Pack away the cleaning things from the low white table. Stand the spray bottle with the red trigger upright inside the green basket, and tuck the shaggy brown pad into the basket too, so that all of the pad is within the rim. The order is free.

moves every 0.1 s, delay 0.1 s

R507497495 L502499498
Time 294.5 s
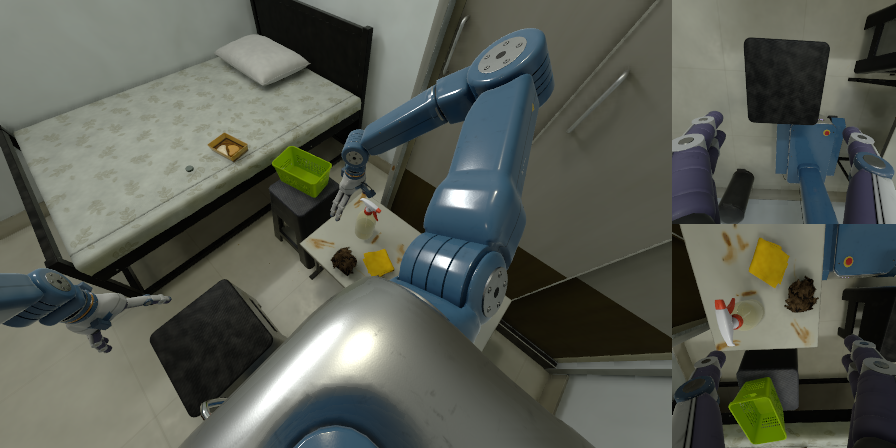C559 R514661370498600503431501428126t500425646i512574647m488574647e572546341 L379658272500600500570500572126t500575645i512426647m488426647e414530238

R513498495496502500500 L501499499
R514500498493505501500
R515502500491509502500
R516504501490511504500
R516504500489512505500
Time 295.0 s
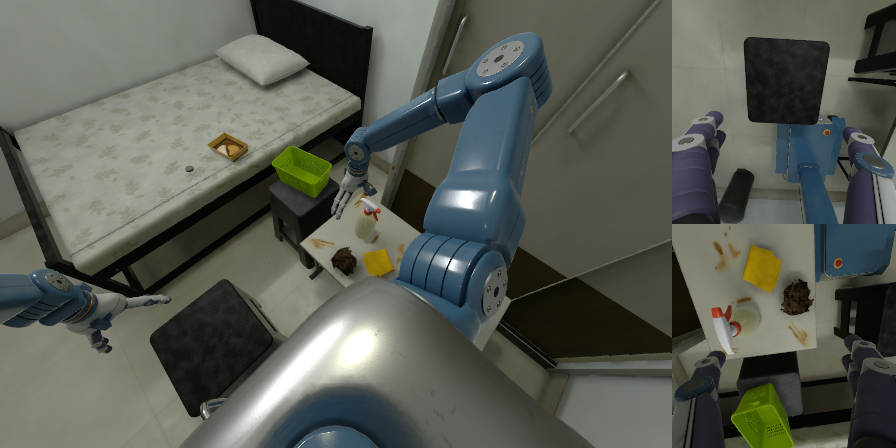C559 R517663371495600492424491436126t500425646i512574647m488574647e575549342 L379658273500600500570500572126t500575645i512426647m488426647e414530238

R516503501488513506500
R516501501488514507500
R515501500489514507500
R515501500489514507500
R515501499489514507500
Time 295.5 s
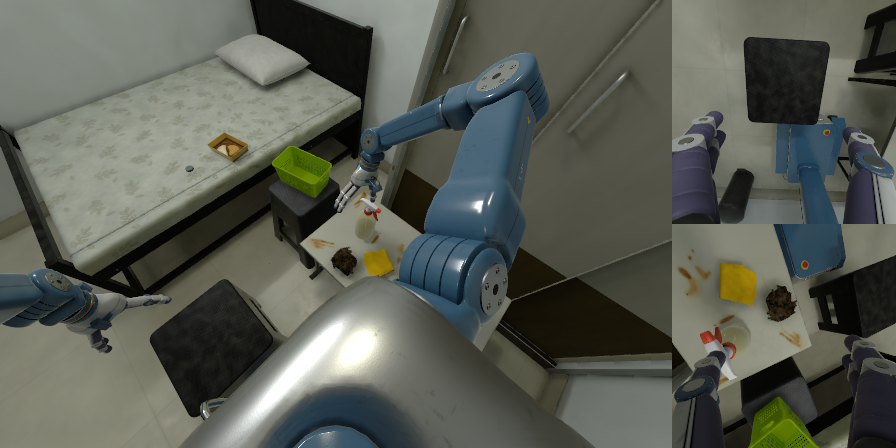C559 R521666374479594475413470460126t500425646i512574647m488574647e577555342 L379658273500600500570500572126t500575645i512426647m488426647e414530238

R515500498489515507500
R515499498490515507500
R514498498490515507500
R514498498490515506500
R514498498489515506500
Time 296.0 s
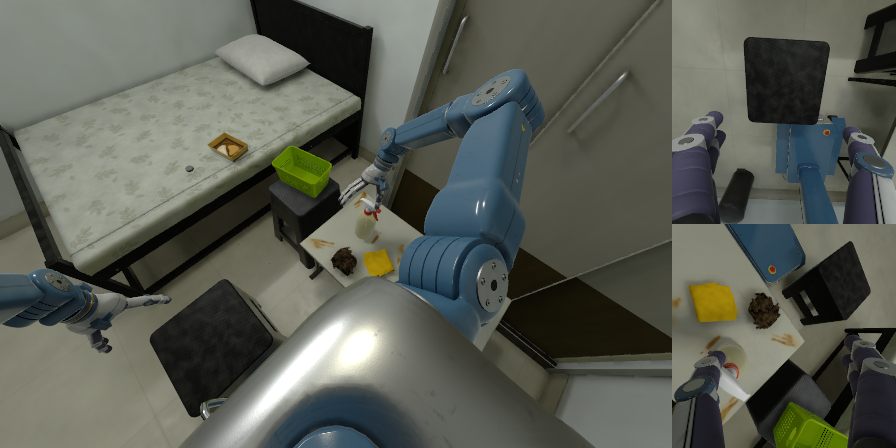C559 R525669376459585466412454491126t500425646i512574647m488574647e579561342 L379658273500600500570500572126t500575645i512426647m488426647e414530238

R513497498490515506500
R513497498490516507500
R513497498491516507500
R513497499491516507500
R512496499491516507500
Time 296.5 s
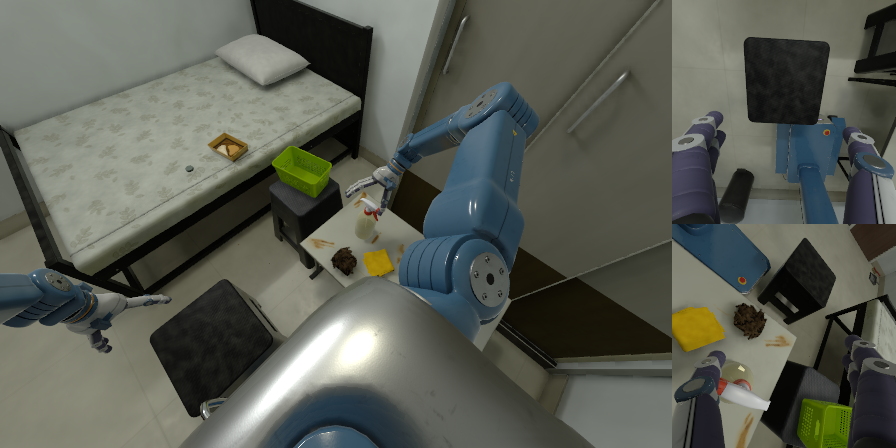C559 R530670377440572466420445523126t500425646i512574647m488574647e579566342 L379658273500600500570500572126t500575645i512426647m488426647e414530238

R512497500491516507500
R512498500491516506500t500501500i500499500m500499500
R513499499491516506500t500512500i500488500m500488500
R513499498491516507500
R514500498492516507500t500511499i500489499m500489499
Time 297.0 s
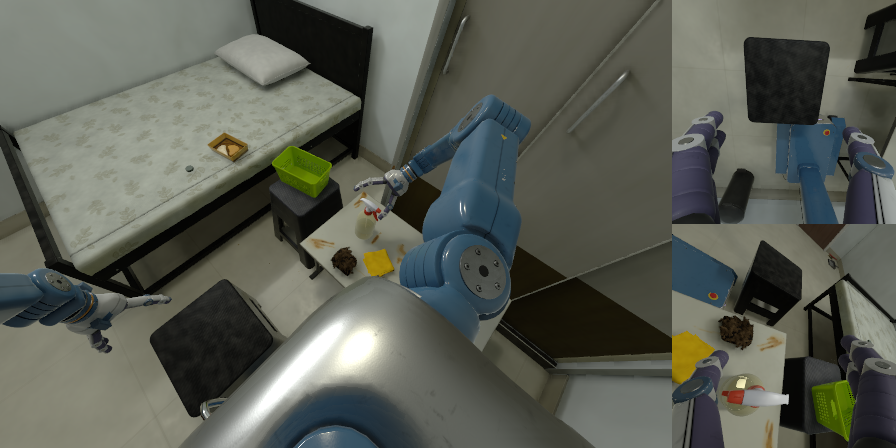C559 R535671379423559474438442553112t500434646i512564647m488564647e579572343 L379658273500600500570500572126t500575645i512426647m488426647e414530238

R514502497492516506500t500507499i500490499m500490499
R514503497492516505500t500506500i500489500m500489500
R514504497491517505500t500506500i500488500m500488500
R514505497491517505500t500506500i500488500m500488500
R515507496491517505500t500507500i500495500m500495500
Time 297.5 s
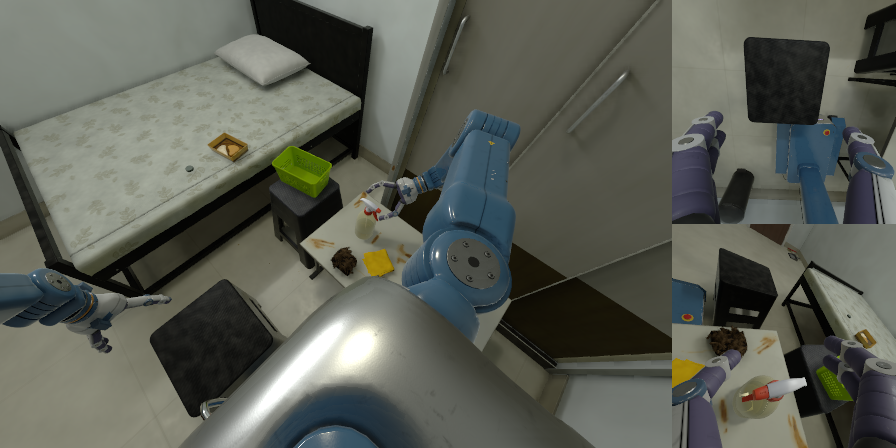C559 R541674379413548490463448577086t500445646i512548647m488548647e578578343 L379658273500600500570500572126t500575645i512426647m488426647e414530238

R514508497491516504500t500508500i500495500m500495500
R513509498491516504500t500509500
R513509498491517504500t500501500i500496500m500496500
R513510499491517504500t500510500i500488499m500488499
R513510500491517504500t500502500i500499500m500499500
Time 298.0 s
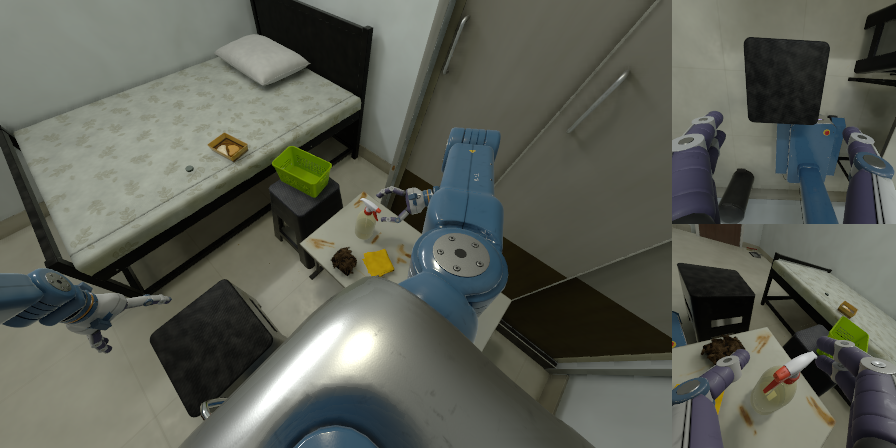C559 R548680379409541510492460591070t500453646i512541646m488541646e575586343 L379658273500600500570500572126t500575645i512426647m488426647e414530238

R511510500492517505500t500503500i500499500m500499500
R510511500492517505500t500499500i500505501m500505501
R508512500491516505500
R508513500491516506500i500503500m500503500
R508514498492516507500
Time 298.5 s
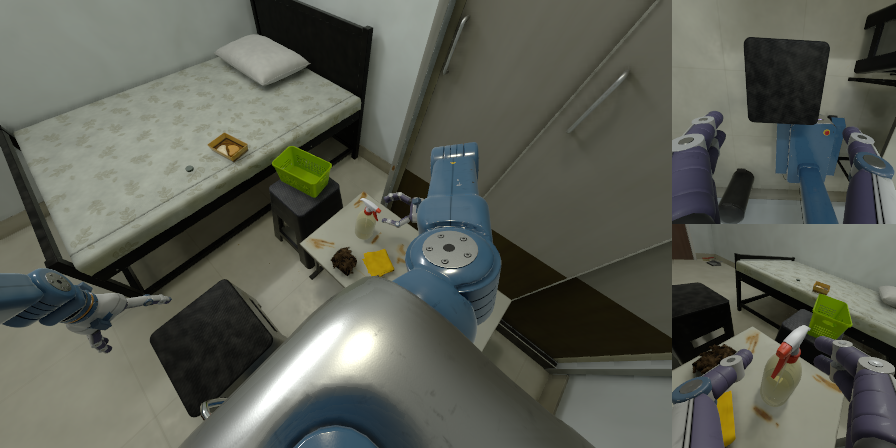C559 R553686380412536530522476595069t500456646i512542647m488542647e571596342 L379658273500600500570500572126t500575645i512426647m488426647e414530238

R507515496492516508500
R507515495492516508500
R508514493493514507500
R508513492494513507500
R507511493495511506500
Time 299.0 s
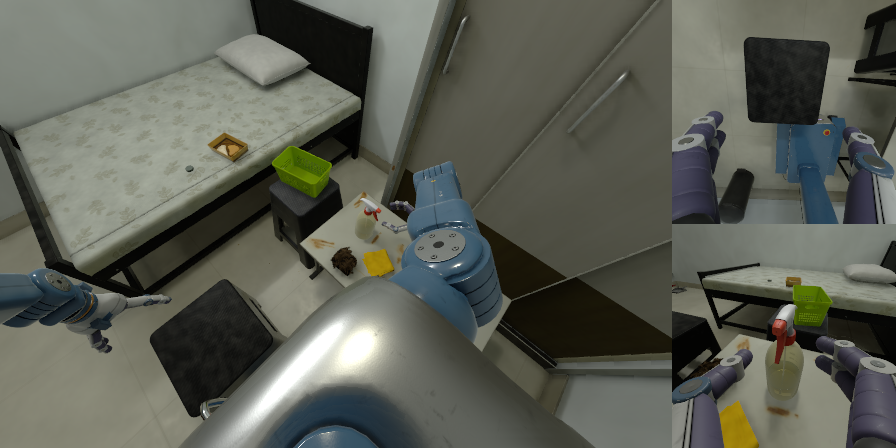C559 R557693378417530548548493588070t500456646i512543647m488543647e566608338 L379658273500600500570500572126t500575645i512426647m488426647e414530238

R506509493496509506500
R504505495497506504500
R502503497
hold
hold
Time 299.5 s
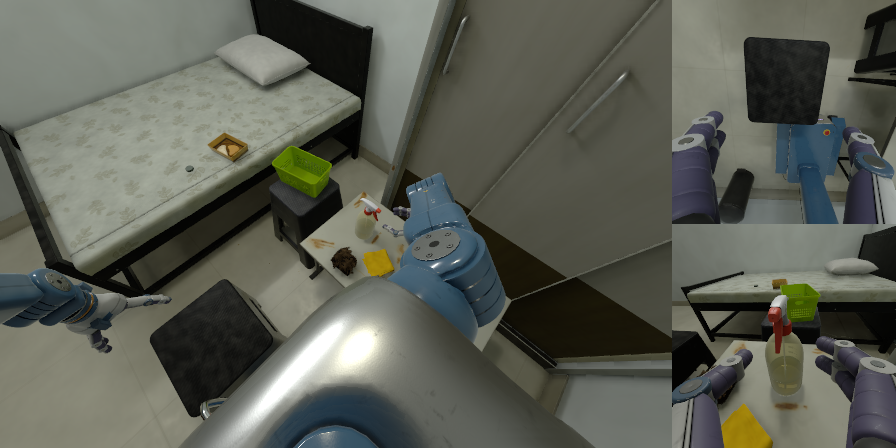C559 R559696377420528554556501583070t500456646i512543647m488543647e564613336 L379658273500600500570500572126t500575645i512426647m488426647e414530238

hold
R501499499
R498500501
R488502506502500502500
R478505512503500503500
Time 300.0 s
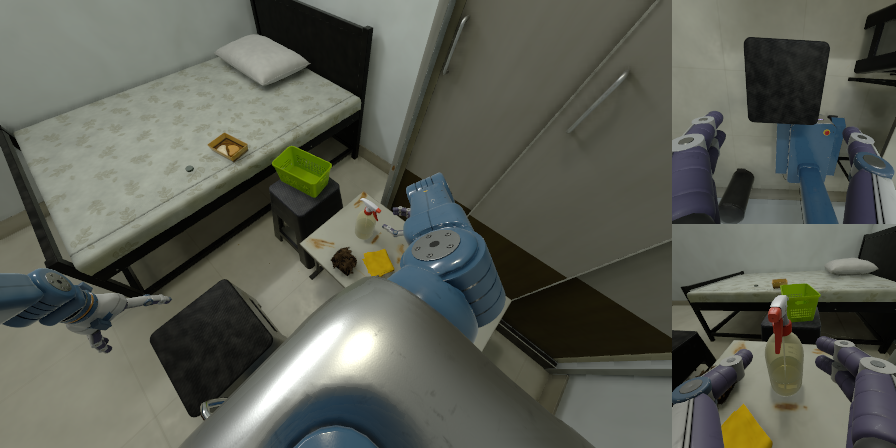C559 R557696378420526554556500583070t500456646i512543647m488543647e563614336 L379658273500600500570500572126t500575645i512426647m488426647e414530238

R472507516503500503500
R470508519
R472507518
R474506517t500507500i500493500m500493500
R479505513t500512500i500488500m500488500
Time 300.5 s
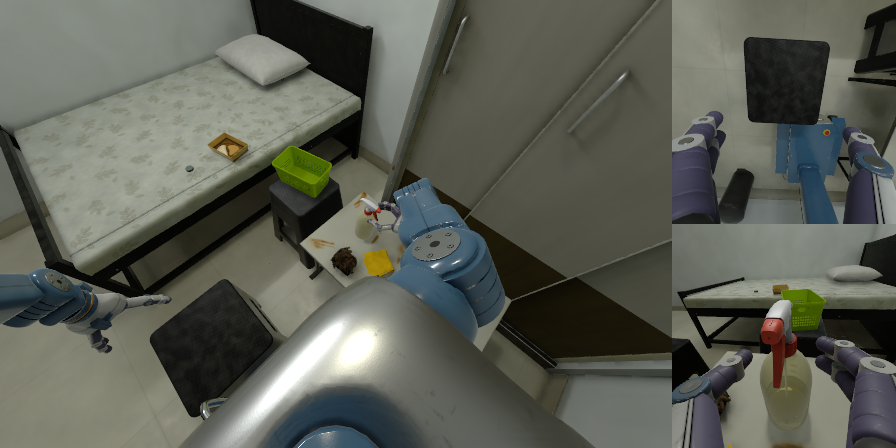C559 R542700387419523554556500583068t500457646i512542647m488542647e556617336 L379658273500600500570500572126t500575645i512426647m488426647e414530238

R486503509500500500500t500512500i500488500m500488500
R493501504t500512500i500488500m500488500
R498500500t500513500i500488500m500488500
Rt500505500i500495500m500495500
Rt500506498i500495499m500495499
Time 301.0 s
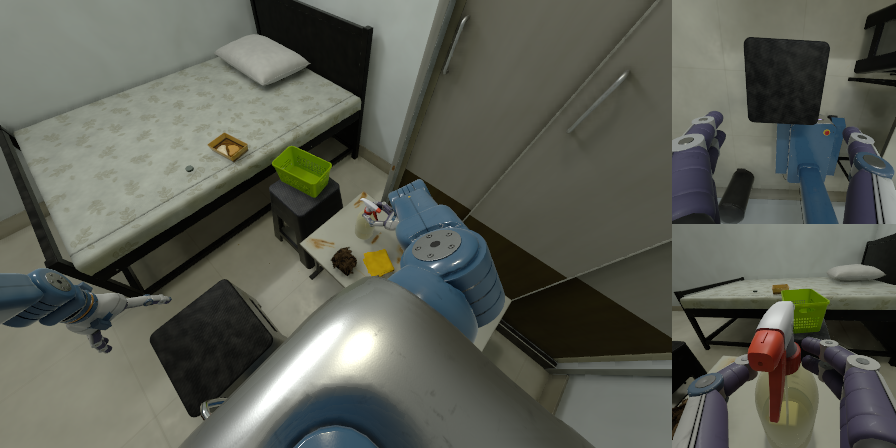C559 R538702390419523554556500583033t500475646i512525647m488525647e554618335 L379658273500600500570500572126t500575645i512426647m488426647e414530238

Rt500513495i500490497m500490497
Rt500521492i500484495m500484495
Rt500521492i500484495m500483495
Ri500484495
hold
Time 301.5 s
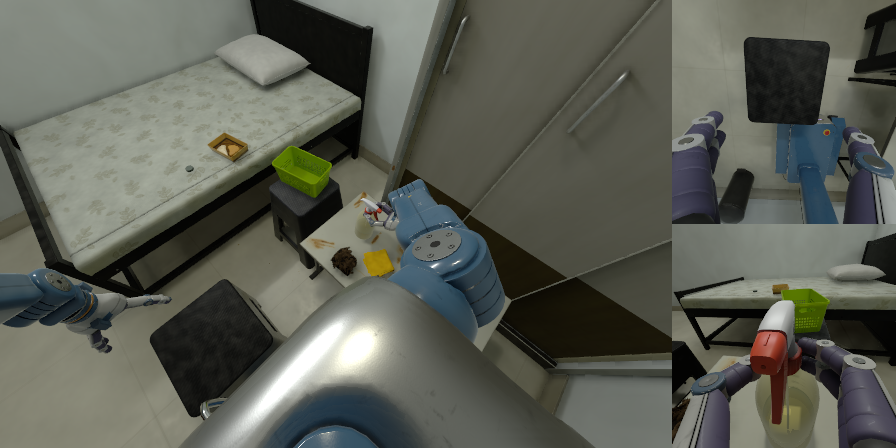C559 R538702390419523554556500583028t500478645i512523646m488523646e554618335 L379658273500600500570500572126t500575645i512426647m488426647e414530238

hold
hold
hold
R501498498
hold
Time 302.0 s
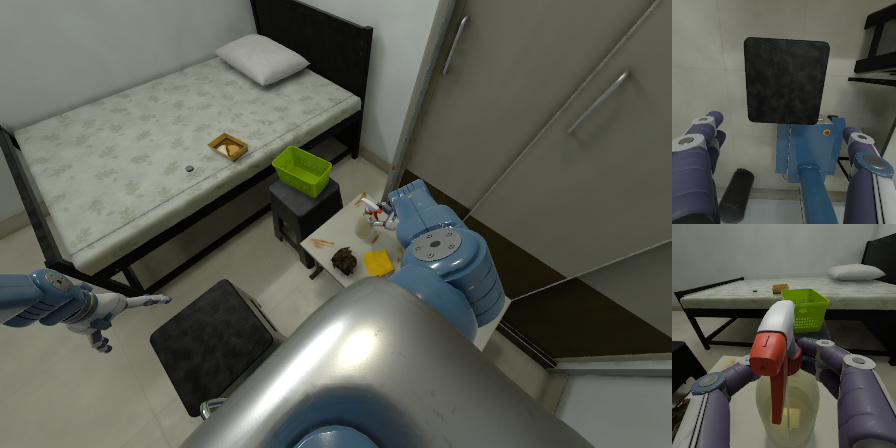C559 R538702390419523554556500583028t500478645i512523646m488523646e554618335 L379658273500600500570500572126t500575645i512426647m488426647e414530238

R501498498
hold
hold
R501496499
R501489499
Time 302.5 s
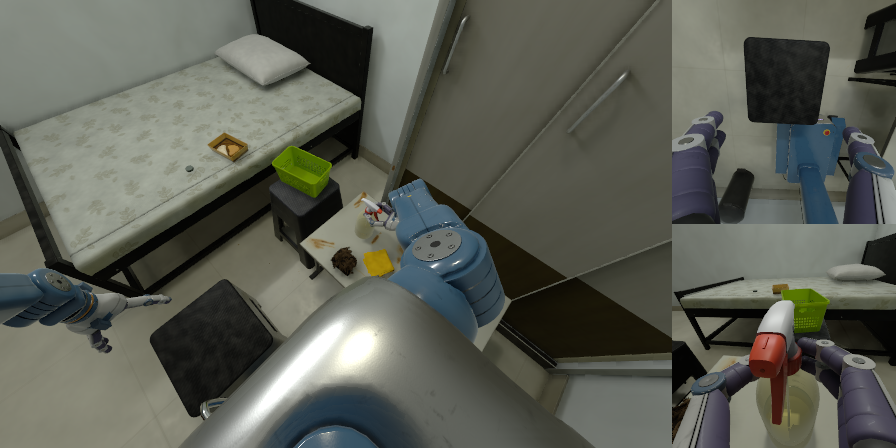C559 R538701389419523554556500583028t500478645i512523646m488523646e554617336 L379658272500600500570500572126t500575645i512426647m488426647e414530238

R500480500
R499471501
R497464503
R491461509500501500500
R484461516500502501500
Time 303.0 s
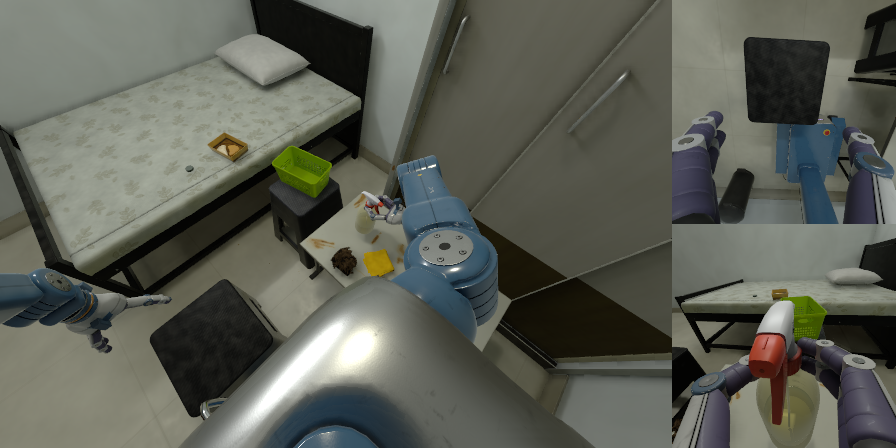C559 R536688392420523556557500582028t500478645i512523646m488523646e558599345 L379658272500600500570500572126t500575645i512426647m488426647e414530238

R477464525501503501500
R473468531501503500500
R470469534500503500500
R469468534500504500500
R470468534500504500500
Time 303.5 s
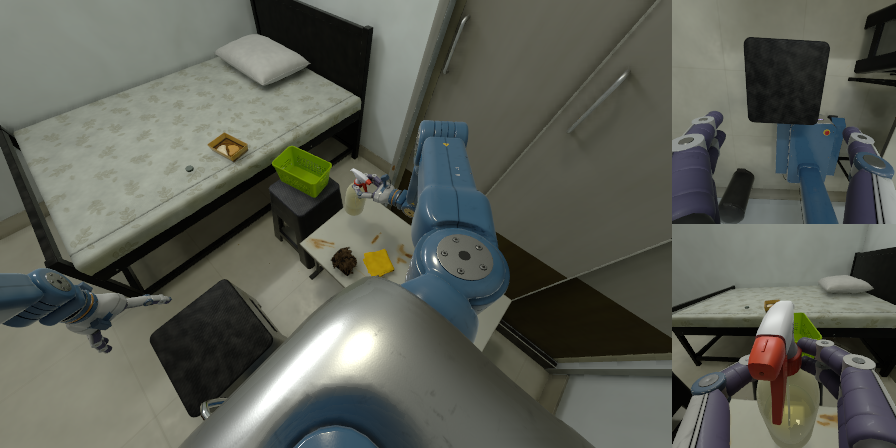C559 R521672407424523560562500578028t500478645i512522646m488523646e561581348 L379658272500600500570500572126t500575645i512426647m488426647e414530238

R470468534500504501500
R471471534501504501500
R469473535501504500500
R468478536500504500500
R468482537500504500500
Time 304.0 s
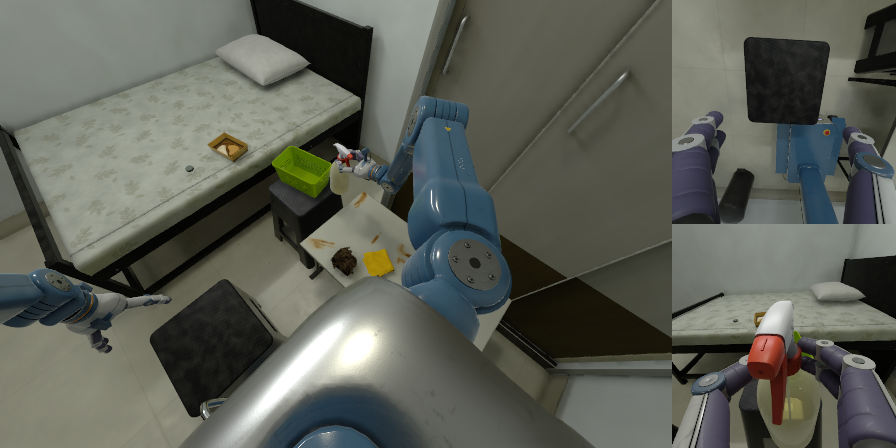C559 R504659427428522566567500574028t500478645i512522646m488523646e553572350 L379658272500600500570500572126t500575645i512426647m488426647e414530238

R469486535500504500500
R471488534501503499500
R475490529501503499500
R478491524
R483492518500502500500
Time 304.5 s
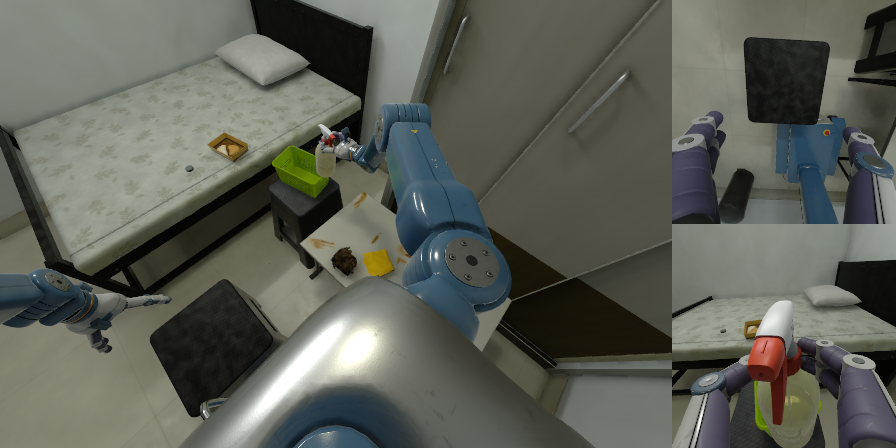C559 R489654444431522569571500571028t500478645i512522646m488523646e537577351 L379658272500600500570500572126t500575645i512426647m488426647e414530238

R487493513500502500500
R494495505
hold
hold
hold
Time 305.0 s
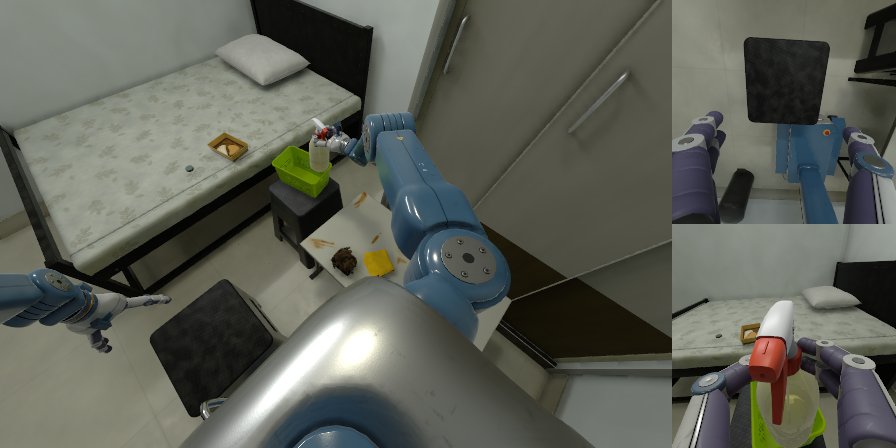C559 R485654449432522570572500570028t500478645i512522646m488523646e533580350 L379658272500600500570500572126t500575645i512426647m488426647e414530238

hold
hold
hold
hold
hold
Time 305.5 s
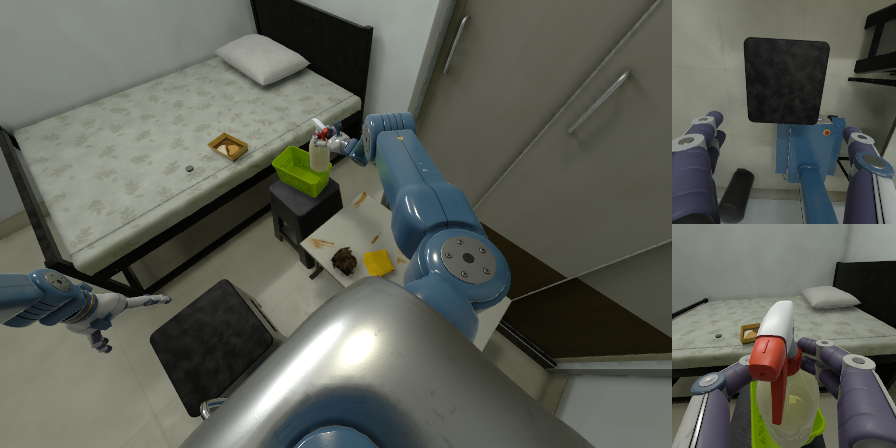C559 R485654449432522570572500570028t500478645i512522646m488523646e533580350 L379658272500600500570500572126t500575645i512426647m488426647e414530238

hold
hold
hold
hold
R502495496
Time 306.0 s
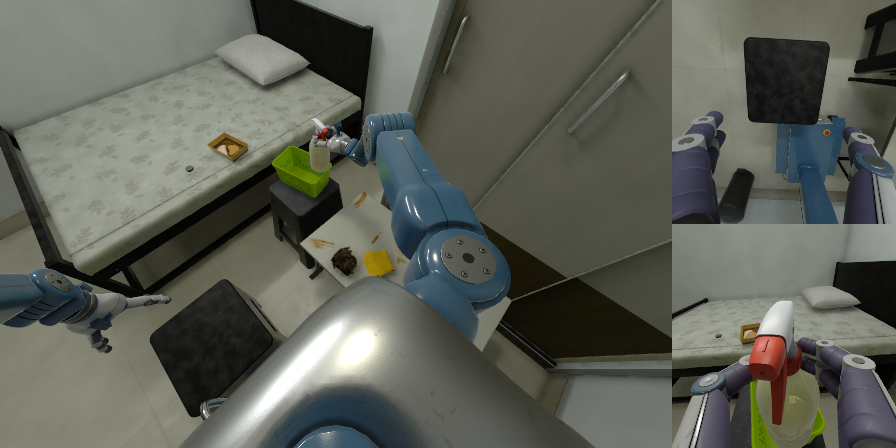C559 R485654449432522570572500570028t500478645i512522646m488523646e533580350 L379658272500600500570500572126t500575645i512426647m488426647e414530238

hold
hold
R503496496e492519497 Le495517505
Rt500519493m500483494e492518498
L501498498
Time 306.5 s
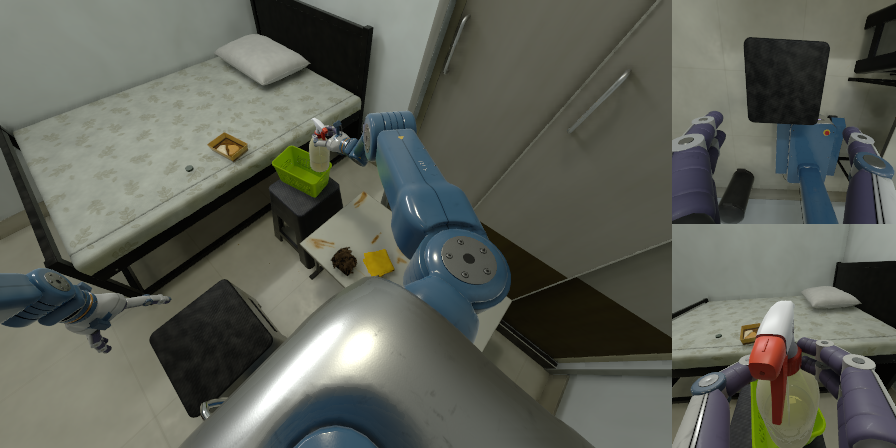C559 R485653449432522570572500570028t500478645i512522646m488523646e534579350 L379657272500600500570500572126t500575645i512426647m488426647e415529238

Re492517498 Le496517504
R503496497e493518498 Le496519504
R503496497e493517499 Le497520503
Re493516499 Le497519503
Re493516499 Le497520504
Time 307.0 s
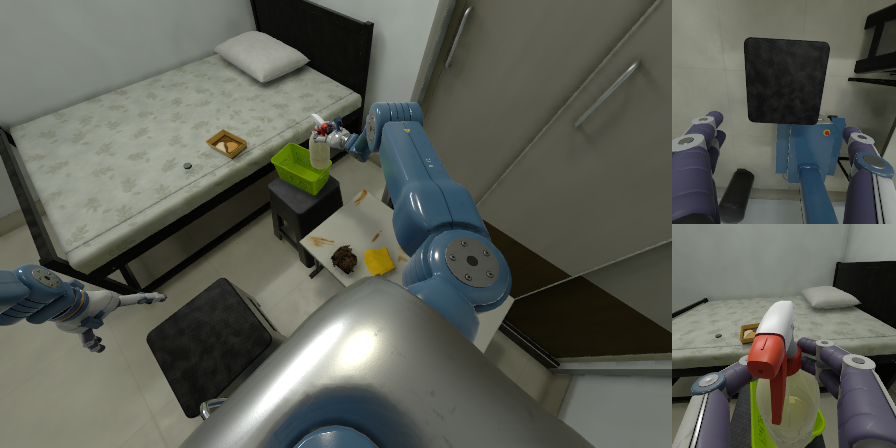C559 R485647449432522570572500569028t500478645i512522646m488523646e535574351 L379652272500600500570500572126t500575645i512426647m488426647e416526236

Re492517499 Le497520503
Re493517499 Le497521503
Re493517499 Le498521503
Re493517500 Le498522503
R503496498e493517500 Le498522502
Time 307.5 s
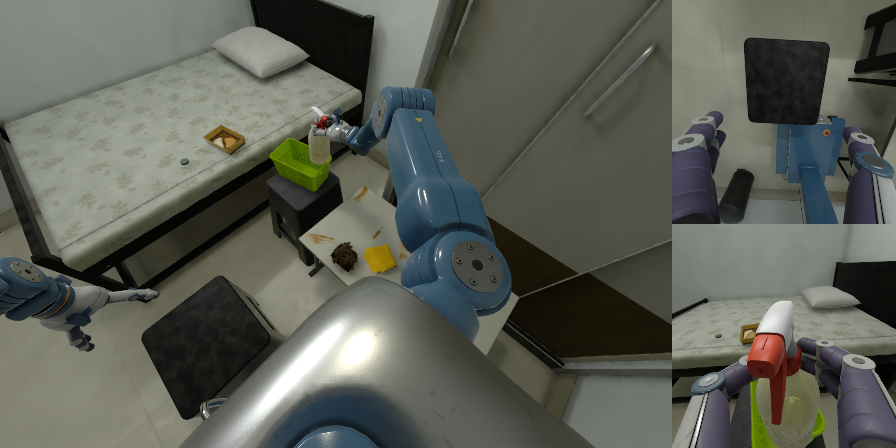C559 R485640449432522570572500570028t500478645i512522646m488523646e539566351 L379644273500600500570500572126t500575645i512426647m488426647e418521234

Re493517500 Le498523502
Re493517500 Le498523502
Re494517500 Le498524502
Re493518499 Le498524502
Re493518500 Le498525502
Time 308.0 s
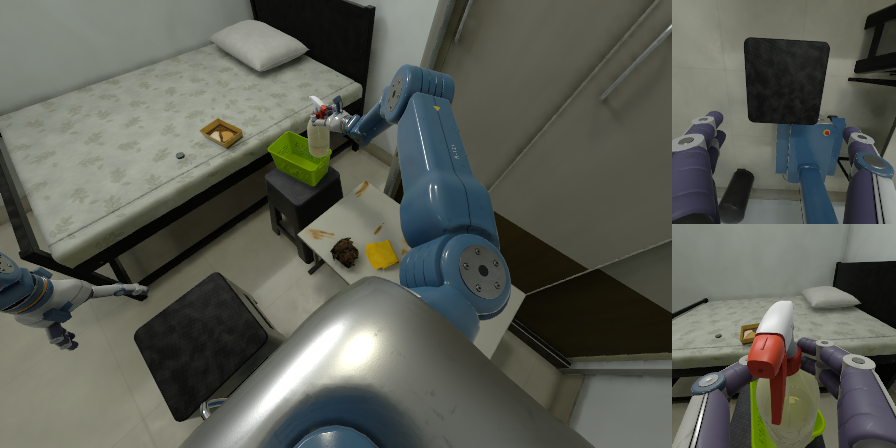C559 R485630449432522570572500570028t500478645i512522646m488523646e544558350 L379634273500600500570500572126t500575645i512426647m488426647e422515230

Re493518499 Le498525502
Re492518499 L501498499e498526503
Re492518500 Le497526503
Re491518500 Le497526503
Re491518500 Le497527503
